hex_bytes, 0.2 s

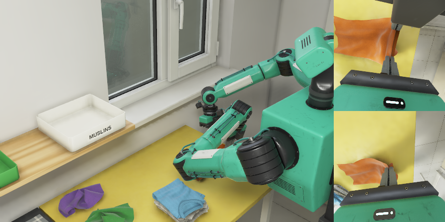R 211 1055 1612, 11 98 -19, 74 5 67, 2. L 273 1054 1540, -18 98 13, 74 5 67, 3. Base. Camera 1907, 0 49 87, 100 0 0

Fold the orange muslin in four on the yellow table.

81988B8708828147E1F5F7ED88F87589780F81DF5A800800800
